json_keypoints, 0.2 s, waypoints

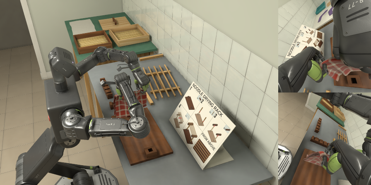R 335 20 207, 0 -1 -100, 24 97 -1, 0, tips 17 39 106, 19 55 107, 7 45 63, -10 42 56, -22 42 51. L 466 20 211, 1 0 -100, -36 93 -1, 0, tips 18 -38 105, 19 -53 107, 7 -45 63, -10 -43 56, -22 -42 51. Base. Camera 54 -1232 1166, 25 77 -59, 94 -33 -3
{"right": {"points": [335.9, 21.2, 326.8, 333.0, 9.8, 207.0, 337.8, 29.2, 206.7], "thumb": [17.1, 39.2, 105.7], "index": [18.9, 54.5, 106.6], "middle": [6.7, 44.6, 63.0], "ring": [-10.4, 42.4, 56.1], "little": [-21.7, 41.5, 51.0]}, "left": {"points": [464.2, 19.9, 330.9, 461.9, 29.0, 210.9, 469.2, 10.4, 211.0], "thumb": [17.8, -37.6, 104.5], "index": [19.0, -52.8, 107.4], "middle": [6.8, -44.6, 62.8], "ring": [-10.0, -43.1, 56.1], "little": [-21.7, -41.6, 50.7]}, "base": [0.0, 0.0, 0.000]}

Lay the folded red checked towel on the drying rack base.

{"right": {"points": [336.0, 14.5, 312.9, 333.0, 3.2, 193.1, 337.8, 22.6, 192.8], "thumb": [18.3, 45.1, 101.8], "index": [19.9, 48.6, 103.5], "middle": [6.8, 44.1, 63.4], "ring": [-10.6, 42.7, 55.9], "little": [-21.2, 41.3, 51.1]}, "left": {"points": [463.4, 12.2, 316.9, 460.9, 21.3, 196.9, 468.2, 2.7, 196.9], "thumb": [18.7, -43.5, 102.2], "index": [20.0, -46.7, 103.6], "middle": [6.8, -44.6, 62.7], "ring": [-10.1, -43.3, 56.0], "little": [-21.3, -41.6, 50.6]}}
